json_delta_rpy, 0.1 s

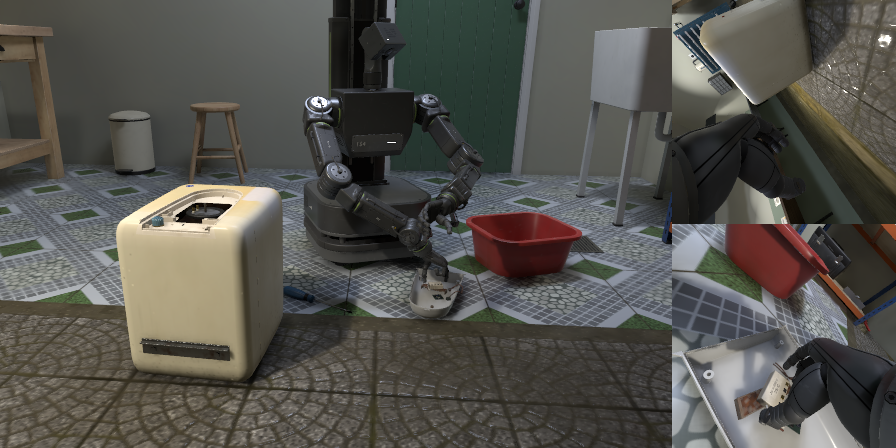R 444 99 43, -1 0 -100, 20 98 0, 40, tips 13 4 105, 13 75 106, 5 37 62, -8 34 55, -18 33 50. L 730 -53 321, 95 -18 -26, 19 98 2, 45, tips 13 -11 105, 18 -68 106, 3 -68 105, -10 -69 102, -23 -70 91. Base. Camera 1923 -677 779, -91 26 -31, 28 96 0

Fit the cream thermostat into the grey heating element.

{"right": {"position": {"x": -0.3, "y": -0.4, "z": -1.0}}}
